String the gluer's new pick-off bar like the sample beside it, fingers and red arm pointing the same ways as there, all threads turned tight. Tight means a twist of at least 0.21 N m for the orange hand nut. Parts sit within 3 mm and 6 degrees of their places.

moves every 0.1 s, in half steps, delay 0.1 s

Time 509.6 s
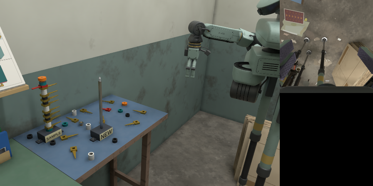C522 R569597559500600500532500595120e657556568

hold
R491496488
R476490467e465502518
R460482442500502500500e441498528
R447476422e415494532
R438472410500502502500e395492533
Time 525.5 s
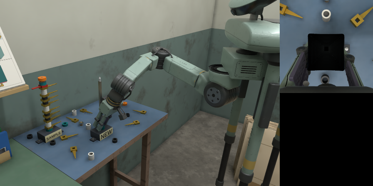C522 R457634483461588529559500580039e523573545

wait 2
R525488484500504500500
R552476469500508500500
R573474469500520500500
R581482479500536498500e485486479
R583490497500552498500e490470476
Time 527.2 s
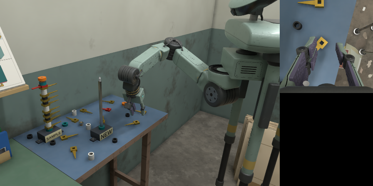C522 R498629509520589540590500456039e541562555

R516504570500580500500
R515504566500580500500
R512506561500578500500
R509506557500580502500
R508506552500580502500
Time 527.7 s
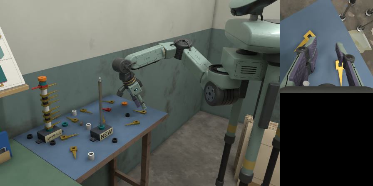C522 R503631528542589514534499406039e555564563

R507508548500576500500
R506510542502566500500
R503514532502552500500
R503516520500534500500
R500510510500516500500
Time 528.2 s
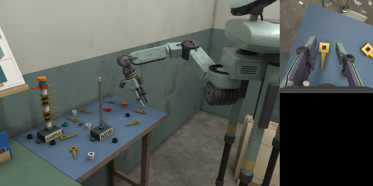C522 R504633540542590486468500405039e566566566

hold
hold
hold
R500520498
R498538499500498502500
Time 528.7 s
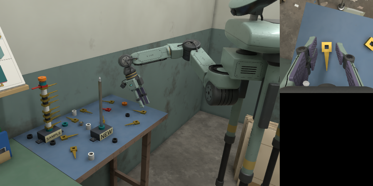C522 R504634542541590483461500408039e567566567

R498538499
R498526500
R500516500
R500508502500500500477
R500504500
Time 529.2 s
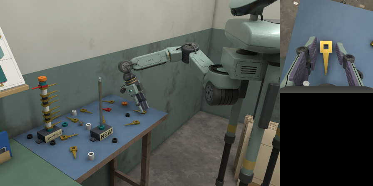C522 R504642541540590483462500407039e566570568

R500504500
hold
hold
hold
hold
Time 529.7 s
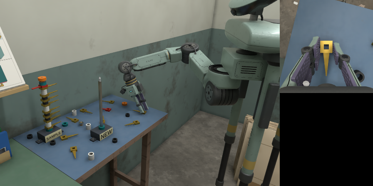C522 R504643541541590483462500407026e566571568

hold
R497466497500504500500
R493430489500510500500
R484404475500524500500
R472398459500538498500
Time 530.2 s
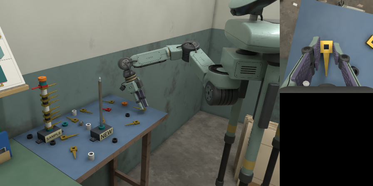C522 R503636540540590482459500409025e567567567

R463402447500550498500
R457408440500556500500e493472487
R454410437500560500500e492488494
R452412437498562500500e489496496
R449412438498562500500e485502497
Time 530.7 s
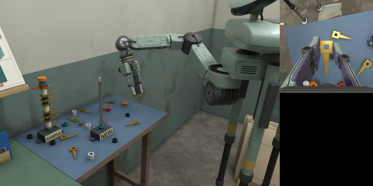C522 R493609526527590467422501437025e565557563

R447414439498560500500e478504495
R447416440498560500500e475498491
R445418441500560500500e471494488
R443422439500562500500e462498486
R439426434498564500500e457496481
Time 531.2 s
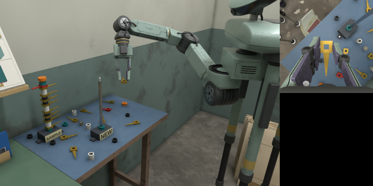C522 R479585509504590457400500490025e559555560

R438436430498564500500e453490476
R436444429500564500500e450486471
R444464437500554500500e462478470
R455484447498544500500e471482474
R469506464499530502500e477506489
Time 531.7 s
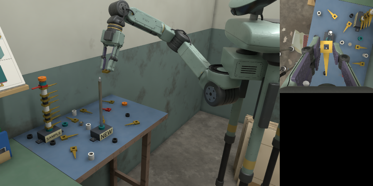C522 R462569490480590461411500546025e546552553

R483522479500518502500e485514499
R492520494
hold
hold
hold
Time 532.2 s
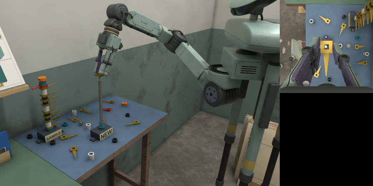C522 R457571485474590465419500559025e543553552

R502502500
R502504500
R500508500
R500510500
R500510500
R500510500
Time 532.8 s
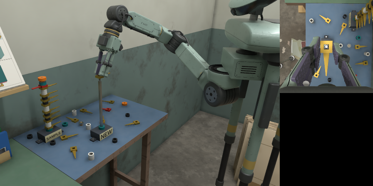C522 R458573485474590465419500559025e543553552

R500510500
R500510500
R500512500
R500510500
R500508500
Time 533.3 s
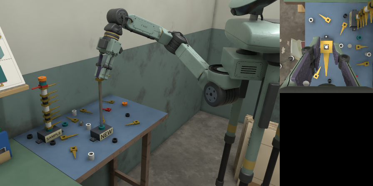C522 R457576485474590465419500559025e543555553

R500506500
R500506500
R500506500
hold
hold
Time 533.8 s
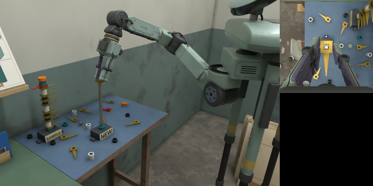C522 R457578485474590465419500559025e543555553

hold
R500534500
R500572500
R500604500
R502622500e504558526
R502636500e502566524
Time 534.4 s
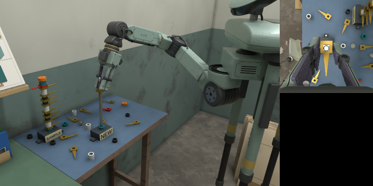C522 R457592485474590465419500559025e545561557

R500634500e503560520
R502616500e502556516
R502600500e500544510
R500570500e499530506
R500536500500500498513
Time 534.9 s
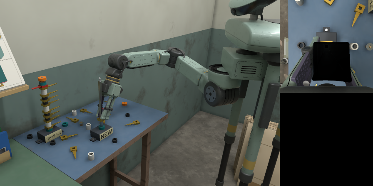C522 R457626485474590465419499559025e545577562

R502514500
hold
hold
hold
hold
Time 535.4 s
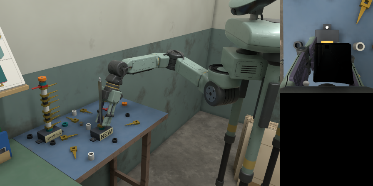C522 R458631485474590465419500559038e545579562

R514486523
R527472547
R530470559498498500500
R522478559498494500500
R505494556500490500500
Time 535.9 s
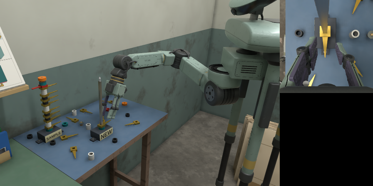C522 R463626495474590464419500558038e553578566

R489504550498488500500
R474510539498486500500
R463510525498484500500
R447510502498482500500
R432512483499482502500
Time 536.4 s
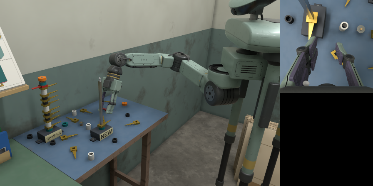C522 R457627506479589459412501547038e553583567

R425514468499484502500
R430518463499490502500
R450522469499494502500
R471524482
R486516493
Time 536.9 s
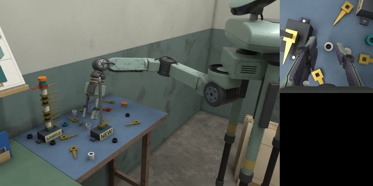C522 R440632498483588455407501536038e535587558

hold
hold
hold
R500520498e502520501
R499540496e498530500
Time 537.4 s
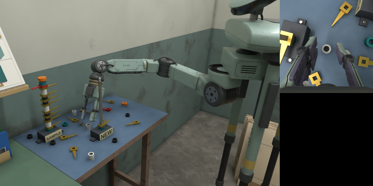C522 R439634497482588455407500537038e534588557

R500538498e498520500
R502524500
R502516500
R498508500500500500474
R500504500
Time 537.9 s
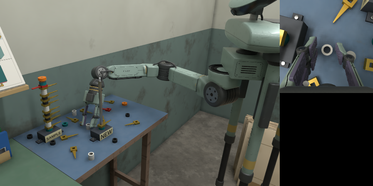C522 R439641497482588455407500537038e534593557

R500504500
hold
hold
hold
hold
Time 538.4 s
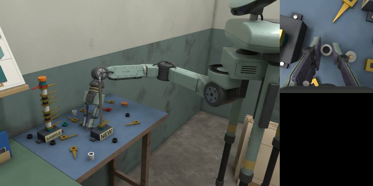C522 R439642497483588455407500537022e534594557

hold
R505468503
R512432506
R524408513500498500500
R537400518
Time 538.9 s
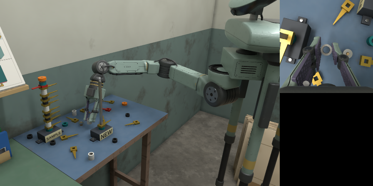C522 R441633498482588455407500537022e535590558

R546394520498496500500
R550396521
R547394518500496498500
R544390510500494498500e521454501
R537388502500494498500e513454495
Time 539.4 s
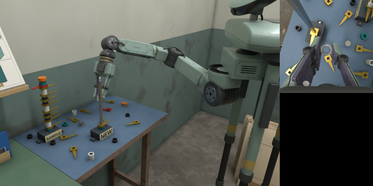C522 R453603503483587454406500534022e544576561

R532390495500494498500e506450488
R522394480500494500500
R513400466498492500500
R500416449498492500500
R490436439500492500500
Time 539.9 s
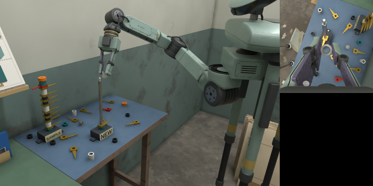C522 R460574498486587453404500528022e544562557

R486462440500494500500
R486486450500496500500
R488508468
R493522481498498500500
R498520492
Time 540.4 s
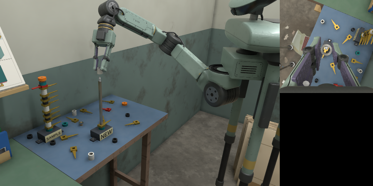C522 R457569485489587453403500524022e536555549

hold
R500500500
hold
hold
R500504500
R500508500
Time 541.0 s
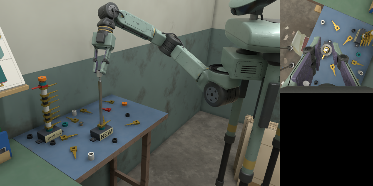C522 R457570484489587452403500523022e536557549

R500510500
R500512500
R500512500
R500512502
R500510502
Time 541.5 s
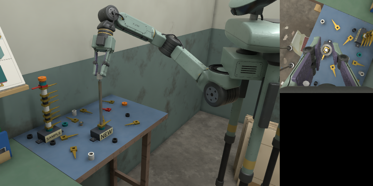C522 R456573484489587452403500523022e536558550

R500510500
R500512498
R500510500
R500506500
R500504500
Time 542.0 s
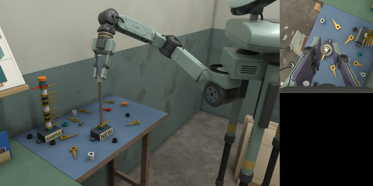C522 R457576484489587452403500523022e537560551

R500506500
hold
hold
hold
R500534500e500524510
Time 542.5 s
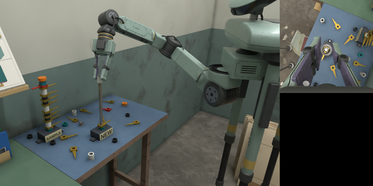C522 R457577484489587452403500523022e537560552

R500570500
R500602500
R500618500
R500626500
R500626500
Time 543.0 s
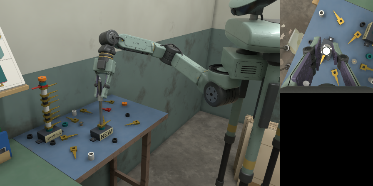C522 R456602484489587452403500523022e538571557

R502612500e506562515
R502594500
R500566500
R500538500502500500517
R502514501
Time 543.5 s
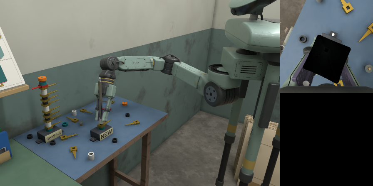C522 R456627484488587452403500523021e540586560

hold
hold
hold
hold
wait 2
R505476519
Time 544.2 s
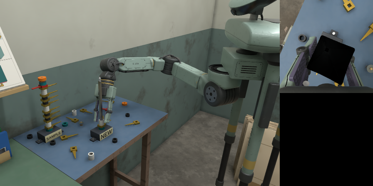C522 R457628484489587453403500523039e540586560

R513452540500502500500
R526436549500508500500
R536432541500514500500
R546446522500520500500
R551464500500524500500
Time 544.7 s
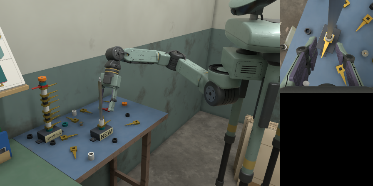C522 R462615493486587453404500529039e548580564

R563480473498532500500
R571492453498536499500e560466511
R563498446500526498500e538470503
R551502445500514500500e520470497
R546504442e523432484
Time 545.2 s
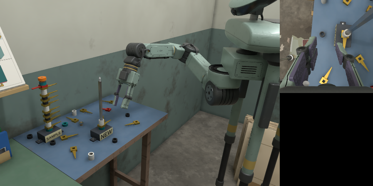C522 R479610485473587459416500554039e564570567

R542506435500488498500e503434479
R538508423500466498500e466468479
R519508424501444498500e426510482
R504508431501426498500
R494508440502418500500
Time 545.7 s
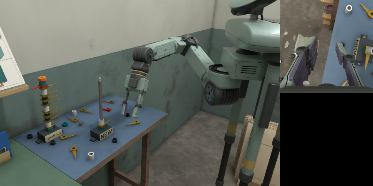C522 R489611466483588455406500535039e558560562

R486506448502416500500
R479508456502416500500
R474510461502414501500
R472510468500414502500
R471510472500416502500e411532418
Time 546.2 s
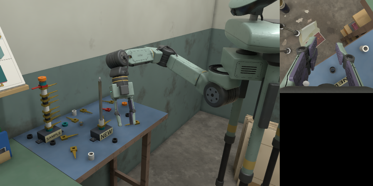C522 R485614453520589458410501457039e527572549

R468510477501418504500
R463512482501416504500e433502407
R460514487503416503500e449466403
R459514491501418504500e461450404
R455514494501416504500e469454403
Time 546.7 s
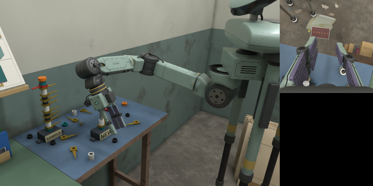C522 R475617447544589486469500405039e507574524

R452514499501416504500e476464407
R449516502499416504500e482470414
R446516505499416504500e486480423
R445516509501418504500e490494439
R443518511500416502500e494496450
